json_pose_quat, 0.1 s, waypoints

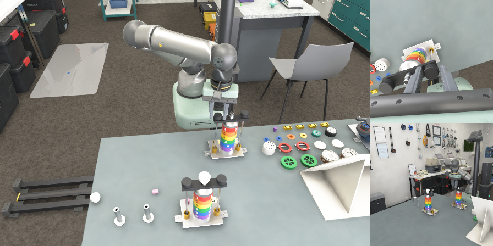R 5 445 200, 0 0 -100, 97 -25 0, 34. Camera 188 1133 789, -7 -74 -66, -100 10 0
{"arm": {"position": [0.005, 0.445, 0.200], "rotation": [0.001, -0.792, -0.611, 0.001], "gripper": 0.034}}

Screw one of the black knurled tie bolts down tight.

{"arm": {"rotation": [0.001, -0.786, -0.618, 0.001]}}
